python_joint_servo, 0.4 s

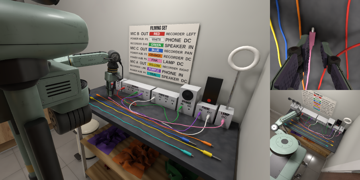R joints -86 104 78 113 -104 -100 -116, 603 224 899, -4 9 -99, 100 -4 -5, 20. Torso joints 584. Base. Camera 59 -414 1252, 73 58 -37, 63 -78 3
arm.servo_j([-1.504, 1.819, 1.358, 1.964, -1.822, -1.747, -2.026])
arm.gripper.move(0.020)
torso.move(0.584)
base.move(0.000, 0.000, 0.000)

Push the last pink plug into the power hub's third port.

arm.servo_j([-1.452, 1.839, 1.408, 1.917, -1.863, -1.797, -1.917])
